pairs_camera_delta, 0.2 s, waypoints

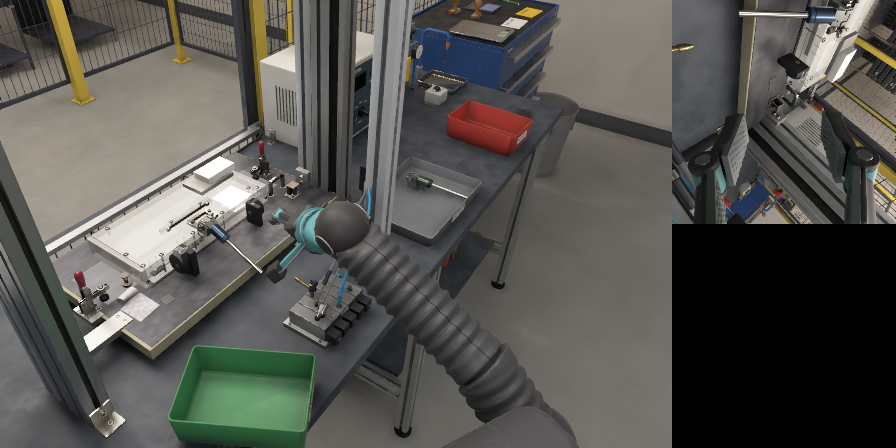R -83 11 972, -40 2 92, -69 -66 -29, 54. Camera 1687, 1 -78 -62

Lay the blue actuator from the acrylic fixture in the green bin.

position x=-28 y=-8 z=+20 rotation rx=-12.9 ry=-5.3 rz=+22.0 grip=-4
